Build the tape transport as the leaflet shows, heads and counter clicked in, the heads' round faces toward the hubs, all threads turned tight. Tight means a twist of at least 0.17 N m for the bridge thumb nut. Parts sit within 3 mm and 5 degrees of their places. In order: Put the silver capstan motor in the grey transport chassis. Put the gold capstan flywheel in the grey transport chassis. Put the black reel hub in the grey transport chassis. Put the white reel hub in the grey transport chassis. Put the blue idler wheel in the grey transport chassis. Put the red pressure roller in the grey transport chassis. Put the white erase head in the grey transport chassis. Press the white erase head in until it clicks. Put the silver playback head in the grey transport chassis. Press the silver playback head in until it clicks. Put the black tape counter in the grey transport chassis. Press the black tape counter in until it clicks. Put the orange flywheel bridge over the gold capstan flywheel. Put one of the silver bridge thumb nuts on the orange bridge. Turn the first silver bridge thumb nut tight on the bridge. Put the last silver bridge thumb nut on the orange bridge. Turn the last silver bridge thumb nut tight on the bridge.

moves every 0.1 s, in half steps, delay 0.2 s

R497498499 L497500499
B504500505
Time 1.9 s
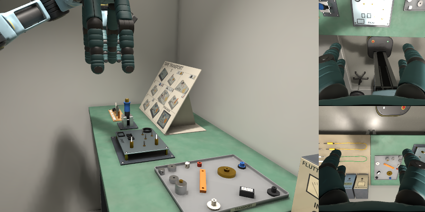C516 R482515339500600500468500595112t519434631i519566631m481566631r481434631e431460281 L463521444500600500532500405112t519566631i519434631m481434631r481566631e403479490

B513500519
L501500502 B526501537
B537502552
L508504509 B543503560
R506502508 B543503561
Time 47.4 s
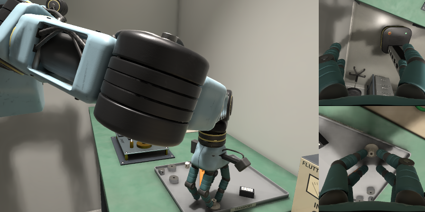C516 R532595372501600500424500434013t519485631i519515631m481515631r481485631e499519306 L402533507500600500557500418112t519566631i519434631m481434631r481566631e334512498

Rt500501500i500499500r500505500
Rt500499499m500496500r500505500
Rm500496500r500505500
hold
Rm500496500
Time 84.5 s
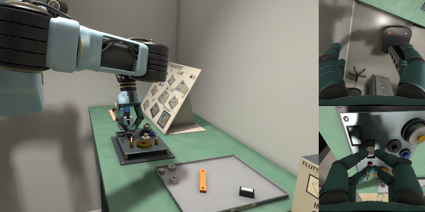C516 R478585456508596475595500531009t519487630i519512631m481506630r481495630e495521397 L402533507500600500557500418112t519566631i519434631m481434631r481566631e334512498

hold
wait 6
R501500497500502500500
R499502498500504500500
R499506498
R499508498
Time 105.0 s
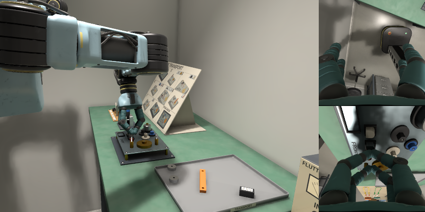C516 R481585449512593466595499533000t518496629i519504629m481503631r481494631e496517397 L402533507500600500557500418112t519566631i519434631m481434631r481566631e334512498

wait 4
R497498499498500501500t501524484i500463470m500463468r500537470
R496494498t501509494i500480487m500480485r500520486
R496484498t500487500i500509499m500510498r500492498
R500472493t500476502i500524502m500526501r500477501
R512454482500502500500t500478502i500525502m500525501
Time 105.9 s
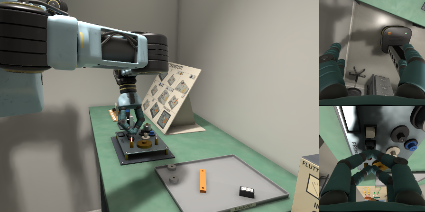C516 R481585450513593466594499533000t519495629i519505630m481503631r481494631e496517397 L402533507500600500557500418112t519566631i519434631m481434631r481566631e334512498

R530446465501506502500
R555450446501514502500r500492500
R577464424501520502500
R599480404503526501500m500501500
R614492387504530502500
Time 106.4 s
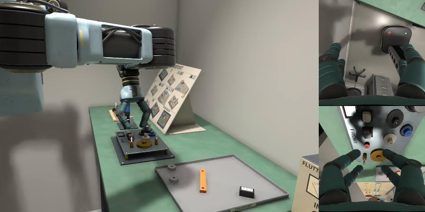C516 R484577446511593466595500530041t519471631i519528631m481528631r481472631e501512392 L402533507500600500557500418112t519566631i519434631m481434631r481566631e334512498

R625496377504532502500
R629498372504532502500
R630500371504532499500
R630500371504534499500
R630502371504534499500
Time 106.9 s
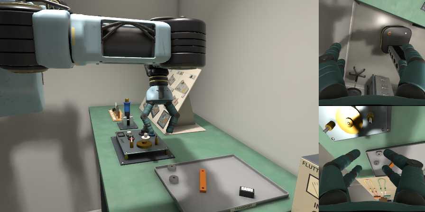C516 R507574424503594467599500511042t519471631i519529631m481529631r481471631e513510367 L402533507500600500557500418112t519566631i519434631m481434631r481566631e334512498

R630502371504534499500
R630506371504532499500
R627514374503532498500
R620528381503530498500
R609542393502528499500
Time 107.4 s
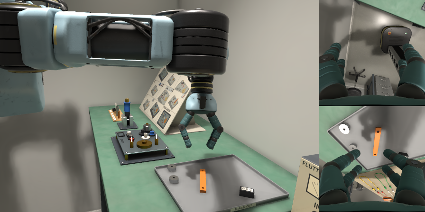C516 R533575399495596471599501488043t519471631i519529631m481529631r481471631e515510342 L402533507500600500557500418112t519566631i519434631m481434631r481566631e334512498

R588552412502522499500
R566554434501516497500
R541546458501510497500
R520534477
hold
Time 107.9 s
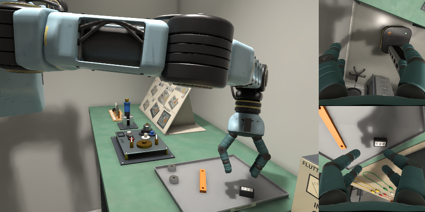C516 R554582379490596474595502470043t519471631i519529631m481529631r481471631e514513334 L402533507500600500557500418112t519566631i519434631m481434631r481566631e334512498

R502508496
hold
hold
hold
hold
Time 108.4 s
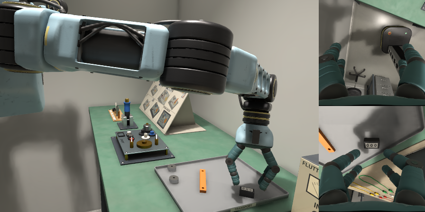C516 R557587376491596474595501467043t519471631i519529631m481529631r481471631e513514334 L402533507500600500557500418112t519566631i519434631m481434631r481566631e334512498

hold
R497500499
R497498502
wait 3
R499500498
hold
R499500498500502500500t500505500i500495500m500496500r500505500
R497500499502510499500
R496500498503520498500t500505500m500496500r500505500
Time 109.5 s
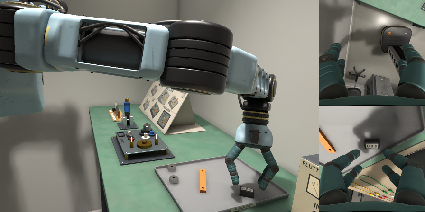C516 R557587377491596474595501467042t519471631i519529631m481529631r481471631e514514334 L402533507500600500557500418112t519566631i519434631m481434631r481566631e334512498

R493500497507542496500t500504500i500495500m500496500r500505500e498494489
R490500499510564493500t500501500i500499500m500498500r500501500
R488500503512590489500t500508498i500488497m500488497r500512497
R486502504514612486500t500501500i500498500m500497500r500501500
R487502509514628481500t500509497i500487496m500488496r500513496
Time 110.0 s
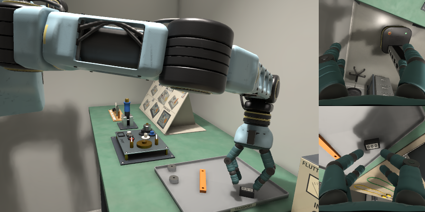C516 R556587377488597481583500445030t519477631i519523631m481524631r481477631e513514333 L402533507500600500557500418112t519566631i519434631m481434631r481566631e334512498

R486504512511634481500t500498501i500503501m500503501r500497501
R490512514507630478500r500496501
R493520514505620479500
R496530512502600482500
R498536511501578487500t500499500m500501501
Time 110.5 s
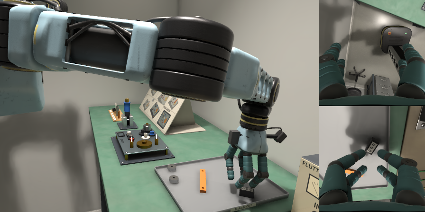C516 R554589380493600498511499401023t519480631i519519630m481520630r481481630e510514324 L402533507500600500557500418112t519566631i519434631m481434631r481566631e334512498

R499532506499552491500
R499524503499530496500
R498514501
hold
hold
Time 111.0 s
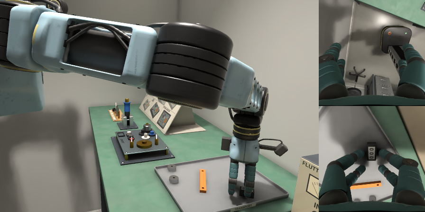C516 R554595382500600500467500406026t519479631i519521631m481521631r481479631e510516323 L402533507500600500557500418112t519566631i519434631m481434631r481566631e334512498

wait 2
Rt500505500i500496500m500495500r500504500
hold
Rt500505500m500495500r500504500
Rt500505500i500496500m500495500r500504500
Rt500505500i500496500m500495500r500504500
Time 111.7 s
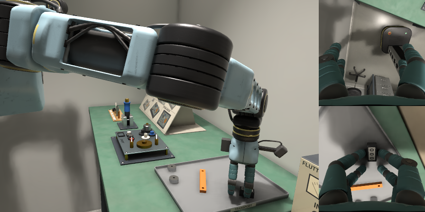C516 R554595382500600500466500406020t519482631i519519631m481518631r481481631e510516323 L402533507500600500557500418112t519566631i519434631m481434631r481566631e334512498

Rt500502500i500499500m500495500r500504500
Rt500499500i500501500m500495500r500504500
Rm500495500r500504500
Rm500495500r500504500
Rm500495500r500504500
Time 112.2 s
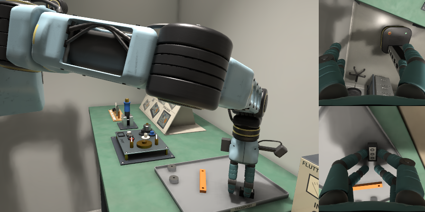C516 R554595382500600500466500406016t519485631i519518631m481512631r481486631e510516323 L402533507500600500557500418112t519566631i519434631m481434631r481566631e334512498

Rm500495500r500504500
Rr500504500
Rr500502500
Rt500505498i500493498m500493496r500506497
Rt500505500i500495500m500498499r500505500
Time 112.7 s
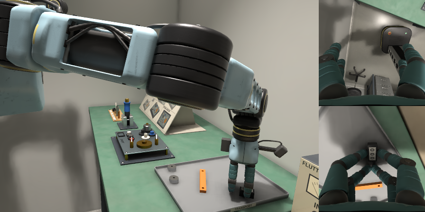C516 R554595382500600500466500406017t519484631i519518631m481506632r481491631e510516323 L402533507500600500557500418112t519566631i519434631m481434631r481566631e334512498

Rt500501500i500499500m500498499r500501500
Rt500504498i500493497m500491496r500508496
Rt500509496i500486494m500484492r500514493
Rt500511495i500482493m500481490r500517491
hold
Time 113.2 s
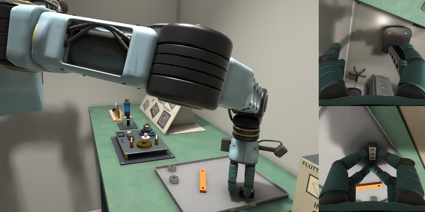C516 R554595382500600500466500406014t519486631i519516631m481505631r481493631e510516323 L402533507500600500557500418112t519566631i519434631m481434631r481566631e334512498

R494494502500502500500i500483493r500517491
R485482510500504500500
R470460527500508500500e503482501
R450434548500514500500
R426418569500522500500
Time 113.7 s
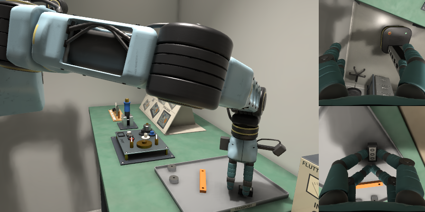C516 R552594383500600500465500406013t519487630i519516631m481504631r481493631e510516323 L402533507500600500557500418112t519566631i519434631m481434631r481566631e334512498

R404410591500528500500
R387424607500534500500
R377446619500536500500
R372470622500538500500e525492587
R371484623501538502500e523496605
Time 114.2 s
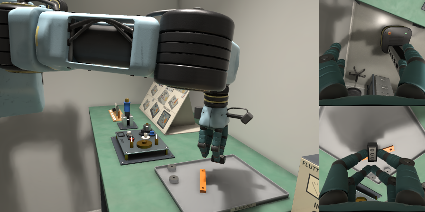C516 R536579399501600500449501414012t519487630i519516631m481504631r481493631e511512326 L402533507500600500557500418112t519566631i519434631m481434631r481566631e334512498

R371494623501540502500e518498616
R368498623501540502500
R368500623501540502500
R371500623501538502500
R371500623501538502500
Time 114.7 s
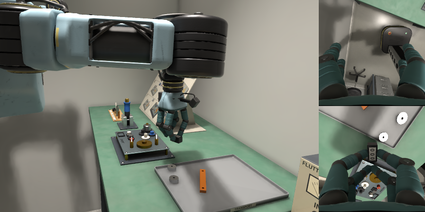C516 R511576424501600500428501431012t519487630i519516631m481504631r481493631e515511346 L402533507500600500557500418112t519566631i519434631m481434631r481566631e334512498

R371500623503540501500
R371500620503540501500
R376502617503538501500
R387512607503534501500
R403524592503530501500
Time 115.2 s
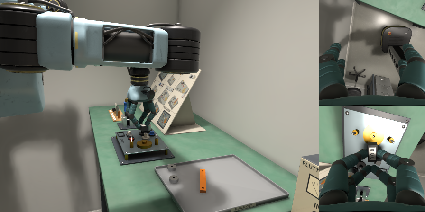C516 R485576450501600499412500453012t519487630i519516631m481504631r481493631e511513375 L402533507500600500557500418112t519566631i519434631m481434631r481566631e334512498

R424536570503524501500
R447544547503516501500
R469544526
R486534512503504501500
R495522503
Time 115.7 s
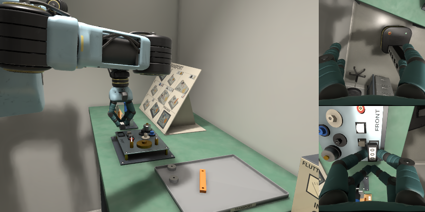C516 R468582466501600499405500469012t519487630i519516631m481504631r481493631e498517395 L402533507500600500557500418112t519566631i519434631m481434631r481566631e334512499

hold
hold
hold
hold
hold
hold
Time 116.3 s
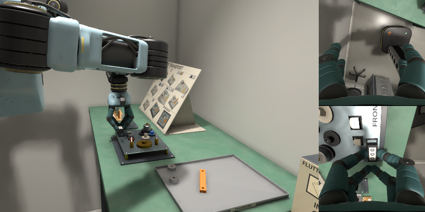C516 R467586467500600500404500470012t519487630i519516631m481504631r481493631e496519397 L402533507500600500557500418112t519566631i519434631m481434631r481566631e334512499

R499500496
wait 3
R502498496
R504498495
R503500493
R501504494
R499506496
R501508497
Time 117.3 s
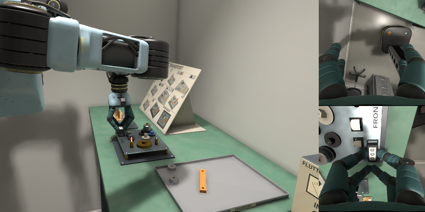C516 R468586467500600500405500470012t519487630i519516631m481504631r481493631e496519396 L402533507500600500557500418112t519566631i519434631m481434631r481566631e334512499

R499508498
R499510498
R499510498
R501510497
hold
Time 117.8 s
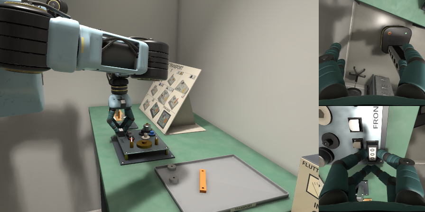C516 R468588467500600500404500470012t519487630i519516631m481504631r481493631e496520396 L402533507500600500557500418112t519566631i519434631m481434631r481566631e334512499

R501506497
hold
R501498497
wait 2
R501500497
hold
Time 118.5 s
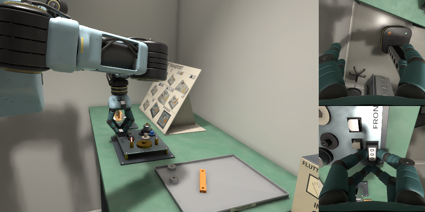C516 R467589467500600500405500470012t519487630i519515630m481504631r481493631e496521397 L402533507500600500557500418112t519566631i519434631m481434631r481566631e334512499

hold
Rt500507498i500487495m500486493r500513494
Rt500503499i500496498m500495498r500505498
Rt500499500i500501500m500501500r500499500
Rt500497500i500503500m500503500r500497500
Rt500495500i500505500m500505500r500495500
Rt500492500i500507500m500514499r500489499
R499498496t500496501m500513500r500490500
Ri500500501
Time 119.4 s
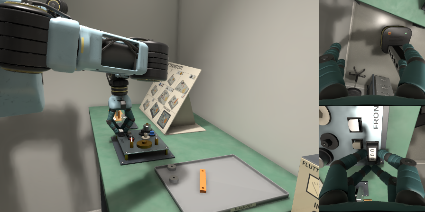C516 R468589467500600500404500470019t519483630i519519630m481507631r481490631e496521397 L402533507500600500557500418112t519566631i519434631m481434631r481566631e334512499

Rt500501500
Rt500501500i500497500
R499496498i500498500
R499490498
R499484498
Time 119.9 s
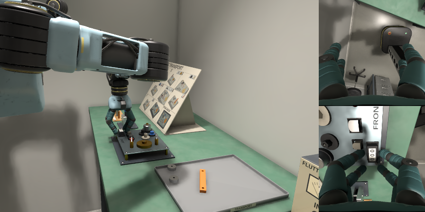C516 R468589466500600500404500470025t519480631i519521631m481519631r481480631e496521396 L402533507500600500557500418112t519566631i519434631m481434631r481566631e334512499

R499480498
R498478497
R498480497
R498484497
R498488497
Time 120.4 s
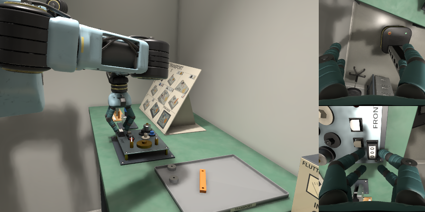C516 R467586466500600500405500470024t519480631i519520631m481520631r481480631e496519396 L402533507500600500557500418112t519566631i519434631m481434631r481566631e334512499

hold
hold
hold
hold
Rt500505500i500495500m500494500r500505500
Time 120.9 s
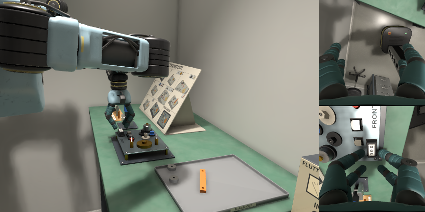C516 R467584466500600500404500470024t519480631i519520631m481520631r481480631e497518396 L402533507500600500557500418112t519566631i519434631m481434631r481566631e334512499

hold
Rt500505500i500495500r500505500
Rt500505500i500495500m500494500r500505500
Rt500505500i500495500m500494500r500505500
Rt500505500i500495500m500494500r500505500
Rt500505500i500495500m500494500r500505500
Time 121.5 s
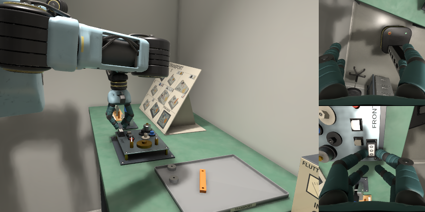C516 R467584466500600500404500470011t519487631i519514631m481513631r481486631e497518396 L402533507500600500557500418112t519566631i519434631m481434631r481566631e334512499

Rt500505500i500495500m500494500r500505500
R499504498t500505500i500495500r500505500
R499510498t500504500i500495500r500505500
R501516497t500508497i500488495m500487494r500512495
R501522497t500512494i500483491m500482490r500518491
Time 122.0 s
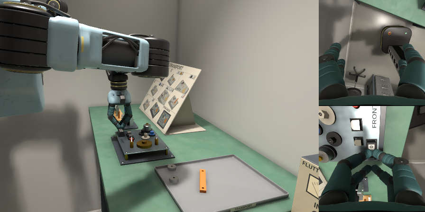C516 R467584466500600500405500470000t519494632i519508631m481506632r481492632e497518396 L402533507500600500557500418112t519566631i519434631m481434631r481566631e334512499

R501520497t500504498i500494497m500493497r500506497
R501520497t500514493i500479489m500479488r500521488
R501520497t500523485i500466475m500465473r500535474
Rt500528480i500459466m500459464r500541465
R502520496
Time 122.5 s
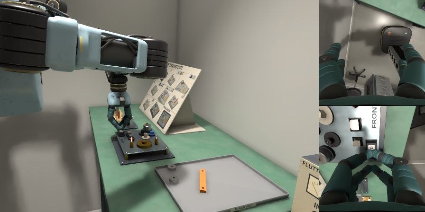C516 R467586466501600500405501470000t519496630i519506631m481504631r481494631e496519397 L401533507500600500557500418112t519566631i519434631m481434631r481566631e334512499

R503520498
R503522498
hold
hold
R503524498
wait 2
R503500498t500524484i500464472m500464469r500536470
R503498498t500509493i500481488m500482486r500519486
R505490497t500490500i500505499m500507498r500495498
R504478492t500483501i500515501m500516500r500485500
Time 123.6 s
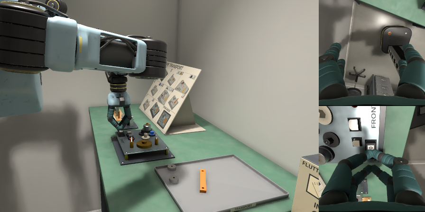C516 R467586466501600499405500470000t519497630i519506630m481504631r481495631e496519397 L401533507500600500557500418112t519566631i519434631m481434631r481566631e334512499

R513458479502502499500m500515501
R525444466500504500500r500489502
R548450446500510500500
R570464424500514500500
R593480401500518500500
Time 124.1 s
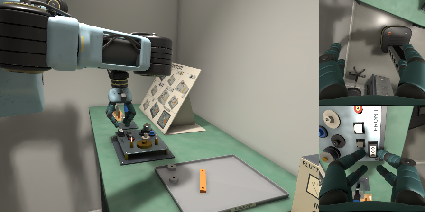C516 R469581464501600500404501471022t519480631i519519631m481518631r481482631e499517394 L402533507500600500557500418112t519566631i519434631m481434631r481566631e334512499

R608492384501522502500r500499500
R615498374498524501500
R618500368498524501500
R618500368498524501500
R620502366498526501500
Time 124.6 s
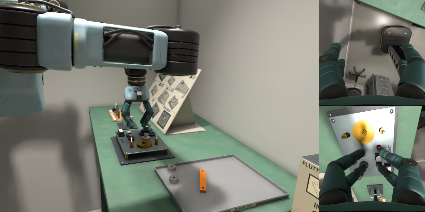C516 R487576446500600501401500483025t519479631i519520631m481520631r481480631e511514373 L402533507500600500557500418112t519566631i519434631m481434631r481566631e334512498

R621510368498526501500
R621520368498526501500
R619536369497524499500
R614550373499524498500e480504398
R602560386499522498500
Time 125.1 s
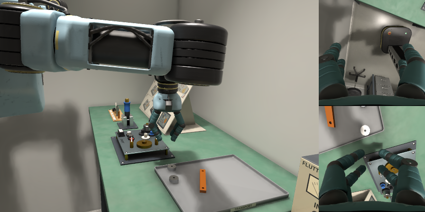C516 R511577420499600501400499501025t519479631i519520631m481520631r481479631e515514343 L402533507500600500557500418112t519566631i519434631m481434631r481566631e334512498

R587558403499518498500
R563548429499512498500
R543534452499508498500
R523520473
hold
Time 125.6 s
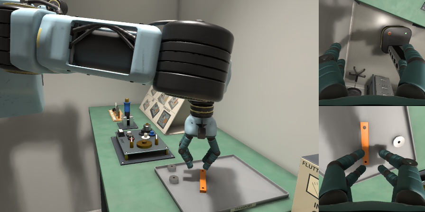C516 R531588398499600501401499515025t519479631i519520631m481520631r481479631e511515326 L402533507500600500557500418112t519566631i519434631m481434631r481566631e334513499

R503504493500502500500
hold
hold
hold
hold
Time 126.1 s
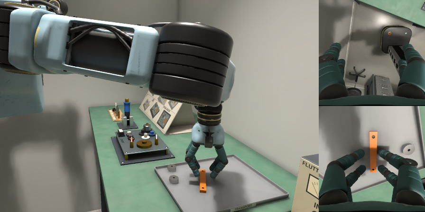C516 R534591395500600501401500517025t519479631i519520631m481520631r481479631e510516325 L402533507500600500557500418112t519566631i519434631m481434631r481566631e334513499

R497498499
hold
R497498502
hold
hold
R499500498
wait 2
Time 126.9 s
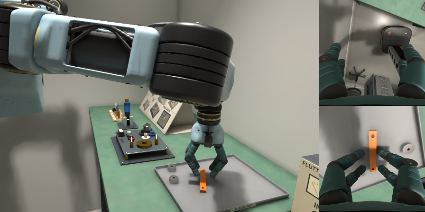C516 R534591395500600501401500517025t519479631i519520631m481520631r481479631e511516325 L402533507500600500557500418112t519566631i519434631m481434631r481566631e334513499

R495504496
R494508494499500498500
R494520494
R496528498
R497530499
R497526499
R499518498
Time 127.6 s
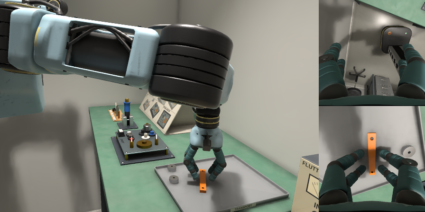C516 R533593395500600500401500517025t519479631i519520631m481520631r481479631e510517325 L402533507500600500557500418112t519566631i519434631m481434631r481566631e334513499

R499510498500500500500
hold
hold
hold
Rt500504500i500496500m500496500r500504500
